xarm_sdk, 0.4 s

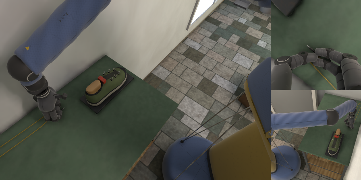R 942 -123 17, 0 1 -100, -11 99 1, 0, tips 0 -7 157, 15 7 159, -15 3 159. Base. Camera 585 218 792, -2 -54 -84, -100 -4 5
arm.set_servo_cartesian([941.9, -123.4, 17.3, 179.6, 0.2, -173.9])
arm.set_gripper_position(0)
arm.move_thumb(0.0, -7.0, 156.8)
arm.move_index(15.2, 6.7, 158.7)
arm.move_middle(-15.2, 2.6, 158.8)
base.move(0.0, 0.0, 0.0)

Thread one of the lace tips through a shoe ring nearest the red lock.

arm.set_servo_cartesian([942.0, -123.5, 21.4, 179.5, 0.1, -173.9])
arm.move_thumb(0.0, -6.1, 156.7)
arm.move_index(15.2, 5.7, 158.6)
arm.move_middle(-15.2, 1.8, 158.5)
